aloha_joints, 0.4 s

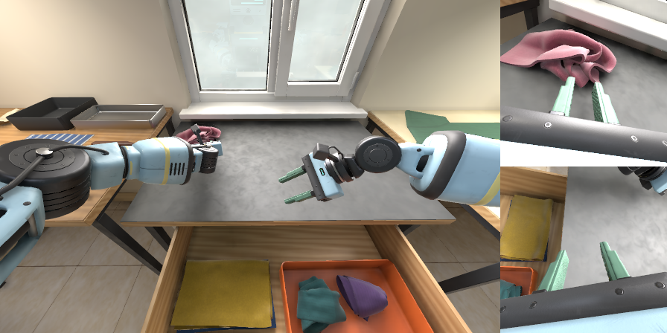R joints 128 52 -99 110 115 -41 116, 524 -99 262, 10 73 -68, 92 18 34, 49. L joints 125 15 -121 65 21 -54 -70, 814 180 204, 90 22 -37, 23 -97 0, 28. Torso joints 258. Base. Head 0 43. Camera 241 0 611, 73 0 -68, 0 -100 0
[2.184, 0.260, -2.111, 1.127, 0.374, -0.945, -1.226, 0.25, 2.235, 0.902, -1.733, 1.927, 2.004, -0.708, 2.024, 0.44, 0.258, 0.000, 0.000, 0.000, -0.001, 0.750]

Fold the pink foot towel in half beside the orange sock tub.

[2.133, 0.167, -2.099, 0.942, 0.394, -0.900, -1.256, 0.22, 2.235, 0.902, -1.733, 1.927, 2.005, -0.707, 2.024, 0.44, 0.258, 0.000, 0.000, 0.000, 0.000, 0.751]
